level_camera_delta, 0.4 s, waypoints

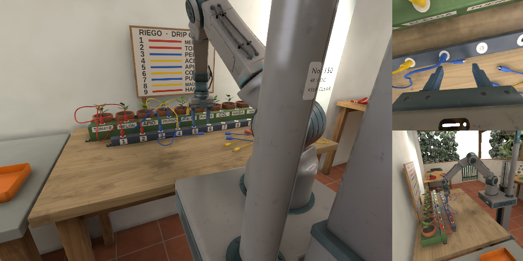R 25 297 885, 0 100 0, 96 0 27, 61. Base. Camera 367, 0 36 93, 100 -1 0

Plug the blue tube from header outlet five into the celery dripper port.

R501512497500499500495 B500500500
